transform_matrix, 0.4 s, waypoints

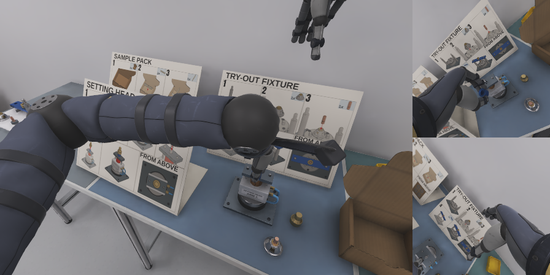R 586 -172 412, 0 0 -100, 100 0 0, 96, tips 15 -12 123, 21 106 124, 4 106 125, -13 107 122, -28 104 102. L 434 -89 186, 1 0 -100, -93 37 -1, 14, tips 15 -31 124, 24 -60 125, 6 -60 125, -10 -42 56, -22 -42 51. Base. Camera 135 5 528, 77 5 -64, 6 -100 0
right matrix: 0.000 1.000 0.000 0.586 1.000 0.000 0.001 -0.172 0.001 0.000 -1.000 0.412; gripper: 0.096; thumb: 0.015 -0.012 0.123; index: 0.021 0.106 0.124; middle: 0.004 0.106 0.125; ring: -0.013 0.107 0.122; little: -0.028 0.104 0.102
left matrix: -0.372 -0.928 0.006 0.434 -0.928 0.372 -0.004 -0.089 0.002 -0.007 -1.000 0.186; gripper: 0.014; thumb: 0.015 -0.031 0.124; index: 0.024 -0.060 0.125; middle: 0.006 -0.060 0.125; ring: -0.010 -0.042 0.056; little: -0.022 -0.042 0.051
base: 0.000 0.000 0.000

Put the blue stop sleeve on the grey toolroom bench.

right matrix: 0.000 1.000 0.000 0.586 1.000 0.000 0.000 -0.172 0.000 0.000 -1.000 0.411
left matrix: -0.372 -0.928 0.001 0.395 -0.928 0.372 -0.001 -0.072 0.000 -0.001 -1.000 0.103; gripper: 0.001; thumb: 0.016 -0.042 0.121; index: 0.023 -0.055 0.124; middle: 0.006 -0.055 0.123; little: -0.021 -0.042 0.051
